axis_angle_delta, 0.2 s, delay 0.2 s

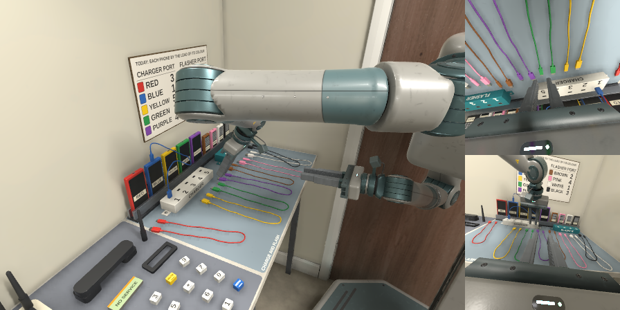R 371 133 113, 96 28 -10, 28 -96 1, 26. L 638 268 67, 44 14 -89, -29 96 0, 23. Base. Camera 7 814 569, 64 -61 -46, -69 -72 -1

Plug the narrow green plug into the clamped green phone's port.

right position: 0.0 0.0 0.0
left position: 0.2 -0.1 -3.1; rotation: 0.29 -0.96 0.08 16.9
base: 0.0 0.0 0.0
